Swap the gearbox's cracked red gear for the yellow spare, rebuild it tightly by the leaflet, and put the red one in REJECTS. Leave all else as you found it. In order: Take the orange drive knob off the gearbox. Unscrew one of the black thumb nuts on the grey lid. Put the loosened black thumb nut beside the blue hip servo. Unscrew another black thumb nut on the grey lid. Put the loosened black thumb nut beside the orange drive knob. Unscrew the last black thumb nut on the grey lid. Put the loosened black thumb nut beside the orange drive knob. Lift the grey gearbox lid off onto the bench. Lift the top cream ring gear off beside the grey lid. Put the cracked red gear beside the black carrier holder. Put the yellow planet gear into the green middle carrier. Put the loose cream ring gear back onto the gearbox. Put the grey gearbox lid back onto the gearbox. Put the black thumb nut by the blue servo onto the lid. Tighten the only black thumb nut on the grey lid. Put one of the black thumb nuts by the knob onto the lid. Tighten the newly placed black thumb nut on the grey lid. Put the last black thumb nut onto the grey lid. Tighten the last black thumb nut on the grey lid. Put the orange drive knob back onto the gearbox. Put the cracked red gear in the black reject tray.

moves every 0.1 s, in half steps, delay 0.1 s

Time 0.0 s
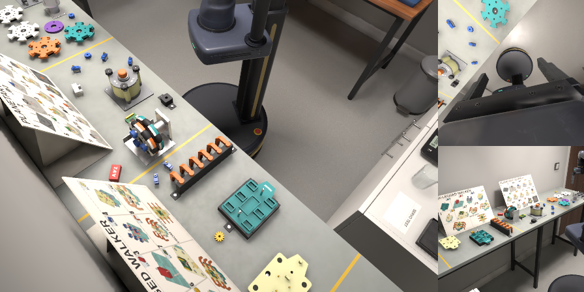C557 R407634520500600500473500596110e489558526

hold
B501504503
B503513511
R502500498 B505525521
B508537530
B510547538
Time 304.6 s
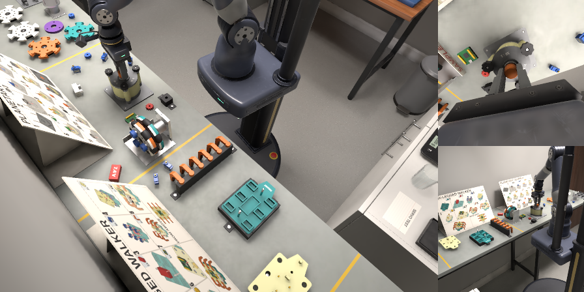C557 R431678432500600500441500581027e490563451

R500518502500500500500
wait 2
R500512500
R500506500
R500498502
R500492502
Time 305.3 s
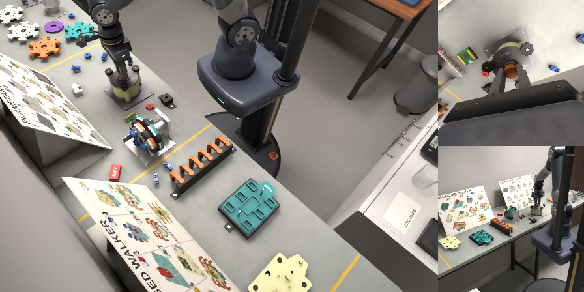C557 R431678432500600500441500581027e490563451

R500488500
R500490500
hold
hold
R502498500
R502502500
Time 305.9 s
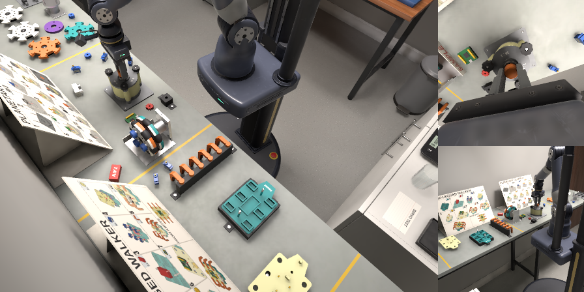C557 R431677432500600500441500581027e491563451

R500506502
R500506502500500500515
hold
hold
hold
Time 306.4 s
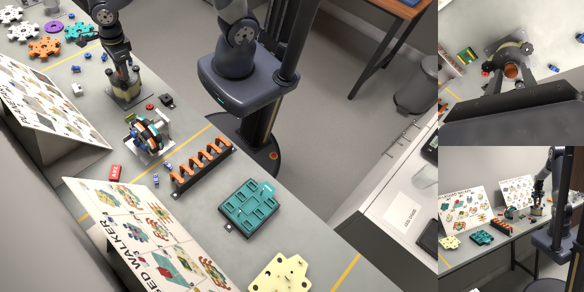C557 R431678432500600500441500581042e491563451

hold
R500494500
R500486500
R500472502
R502464502500500500495
R511466494500504500500
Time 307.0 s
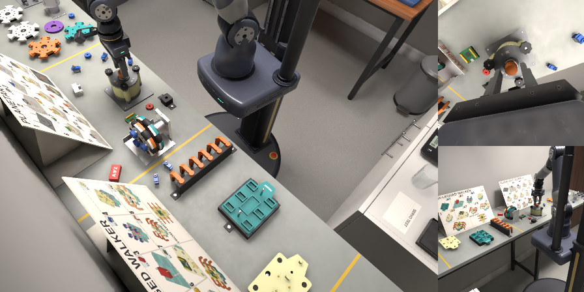C557 R431674432500600500441500581042e493562452

R521474483500508500500
R539490471500522500500
R555506460500538500500
R564524452500550500500
R565536452498554500500
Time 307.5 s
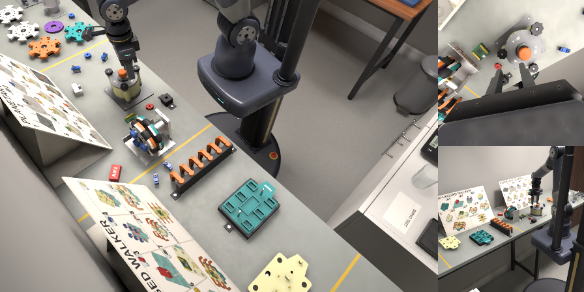C557 R441671424500600500460499592037e500560452

R555546460498550500500
R539552471498540498500
R521556485500524498500
R509552494500512500500
R504544499
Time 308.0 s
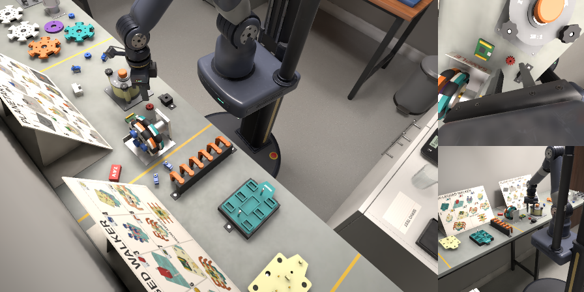C557 R452685416500600501495499600037e498561445

R502530502
R500516502
R500508502
hold
R500500500
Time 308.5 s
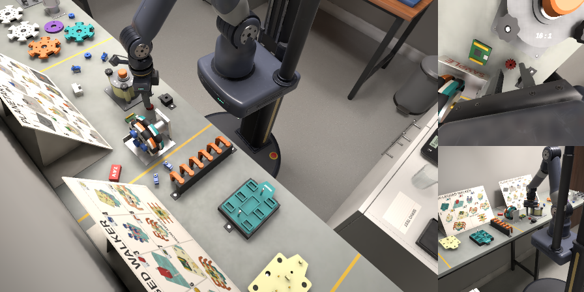C557 R453691416500600500496500600037e493563442

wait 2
R500504502
R500510502
R500522502
R500530500500498500500
R500530500
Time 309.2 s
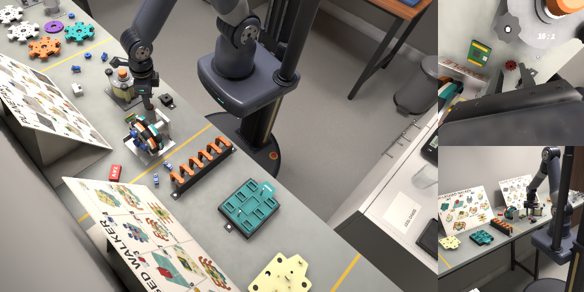C557 R453694416500600500496500600037e491565441

R500522502
R502512502
R500506502
hold
hold
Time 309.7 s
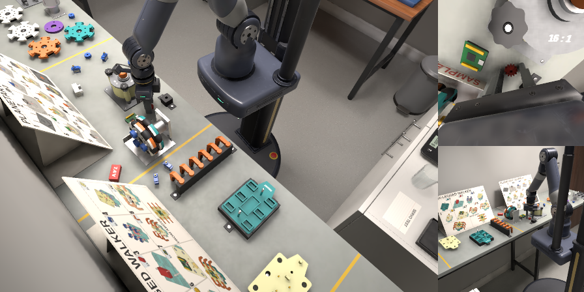C557 R453699415500600500495500600037e487567438

R500498500500500500463
hold
hold
hold
hold
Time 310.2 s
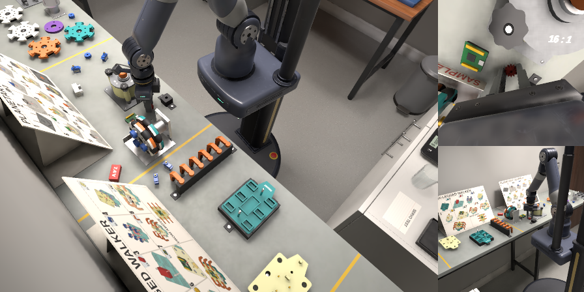C557 R452699415500600500495500600025e487567438

R500492502
R500484502
R500470502
R500460502
R502456502
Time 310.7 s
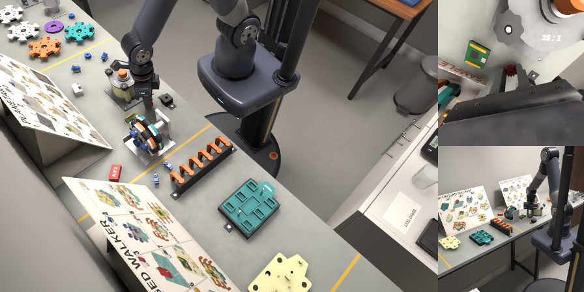C557 R452694416500600500495500600025e490565440

R504456499
R512452500
R527452501
R542454497
R553458491
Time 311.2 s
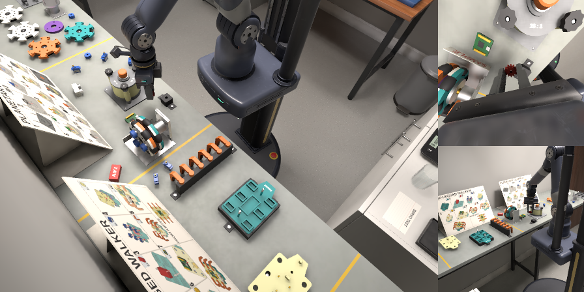C557 R457682415500600500495500600025e501560446

R567458478
R579458465
R579462449
R574468435
R564474423
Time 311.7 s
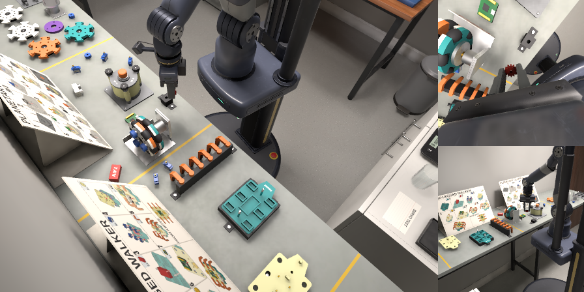C557 R476671406499600501495499600025e517556454

R553478413
R541484404
R528488398
R517492396498500498500
R509494398
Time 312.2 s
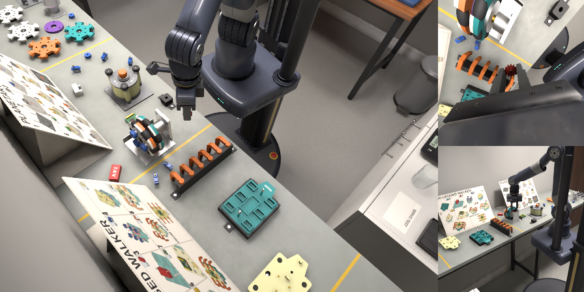C557 R488666381500600501495499600025e516558445

R501496408
R494498424
R493498446
R495498464
R496498480
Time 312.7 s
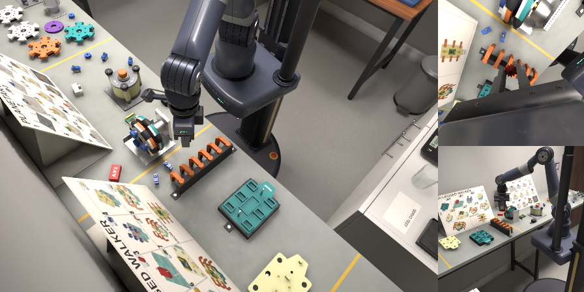C557 R488665360500600500495500600025e512563429

R496498493
hold
hold
R498500502
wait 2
R500498502
hold
R501498504
hold
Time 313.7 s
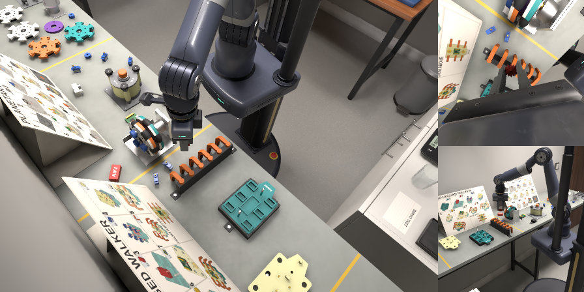C557 R488665358500600500495500600025e512564427

hold
hold
B500503502
B500511507
B500522515
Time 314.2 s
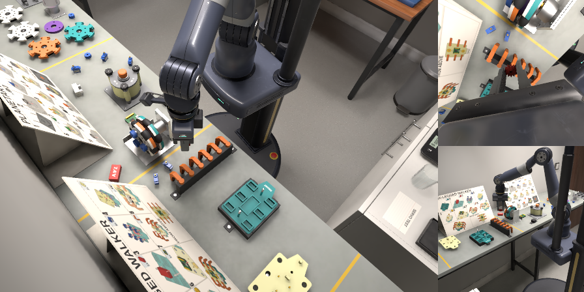C557 R489665357500600500495500600025e512564426

B500534522
B500544528
B500552534
B500558538
B499562541
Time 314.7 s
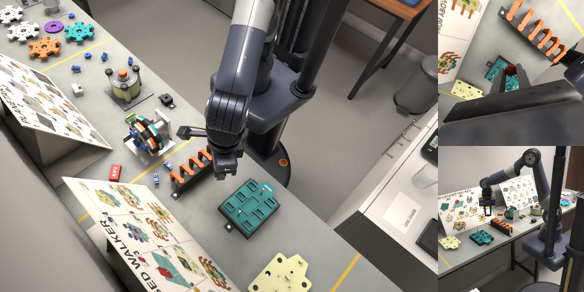C557 R511665337500600500486500599025e528564408

B499565543
R500498502 B499564542
B499561540
B499556537
B500549532
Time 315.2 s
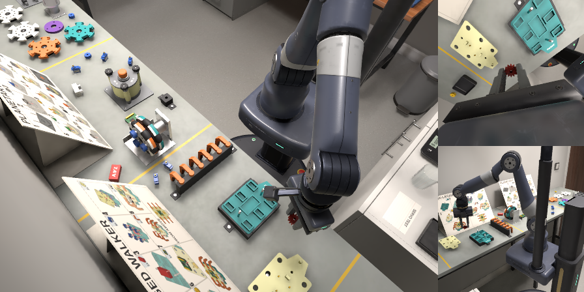C557 R558665306500600500469500595025e560564381

B500541527
B500530520
B500518512
hold
hold
